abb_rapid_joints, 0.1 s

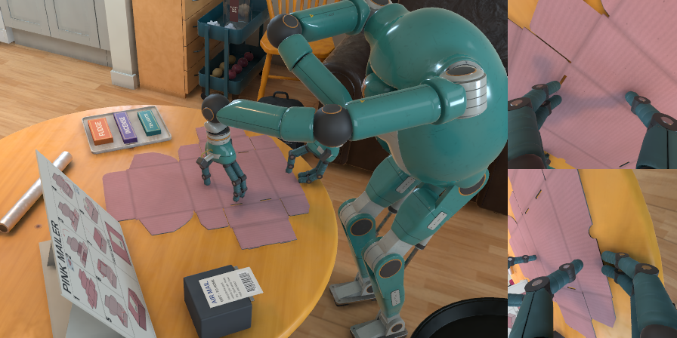R joints 121 13 -103 111 -114 92 146, 385 44 26, 52 -22 -82, -79 23 -57, 26, tips 0 -22 145, 12 21 147, -12 21 146. L joints 105 28 -78 55 -94 88 -6, 599 57 25, -6 10 -99, 56 -82 -11, 95, tips 0 58 145, 12 -54 147, -12 -54 147. Torso joints 404. Base. Camera 892 1186 970, -25 -76 -60, -96 29 4
T_ROB_R: MoveAbsJ [121.0,12.7,-102.6,110.9,-114.0,91.5,146.0], vmax, fine, tool0;
T_ROB_R: g_MoveTo 26.3;
T_ROB_R: Set_thumb [0.0,-22.2,145.3];
T_ROB_R: Set_index [11.5,21.5,146.7];
T_ROB_R: Set_middle [-11.5,21.0,146.2];
T_ROB_L: MoveAbsJ [104.5,27.5,-78.4,54.5,-93.5,87.7,-6.3], vmax, fine, tool0;
T_ROB_L: g_MoveTo 94.9;
T_ROB_L: Set_thumb [0.0,58.0,145.2];
T_ROB_L: Set_index [11.5,-54.0,146.6];
T_ROB_L: Set_middle [-11.5,-54.1,146.6];
Set_torso [403.7];
Set_base [0.0,0.0,0.0];

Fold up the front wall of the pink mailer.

T_ROB_R: MoveAbsJ [120.8,14.9,-102.6,111.9,-115.7,90.2,146.4], vmax, fine, tool0;
T_ROB_R: g_MoveTo 28.4;
T_ROB_R: Set_thumb [0.0,-22.8,145.5];
T_ROB_R: Set_index [11.5,21.6,147.1];
T_ROB_R: Set_middle [-11.5,24.3,147.9];
T_ROB_L: MoveAbsJ [104.4,24.2,-79.6,49.1,-93.5,88.9,-8.2], vmax, fine, tool0;
T_ROB_L: g_MoveTo 101.1;
T_ROB_L: Set_thumb [0.0,64.5,145.0];
T_ROB_L: Set_index [11.5,-53.7,147.0];
T_ROB_L: Set_middle [-11.5,-53.7,147.0];
Set_torso [402.8];
